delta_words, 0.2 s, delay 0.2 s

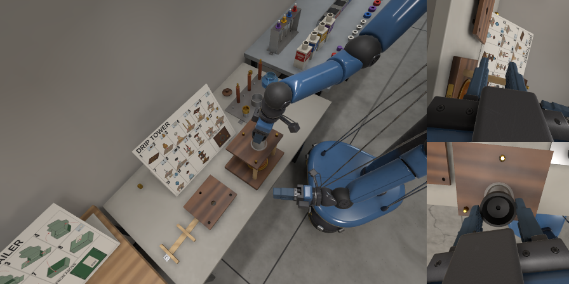R 80 729 443, -16 98 7, 41 0 91, 53. L 132 887 266, -98 13 16, -13 -99 2, 30. Base. Camera 988, -11 86 49, 99 12 0

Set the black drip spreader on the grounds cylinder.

R down 1 open 14 L right 0 B500500500
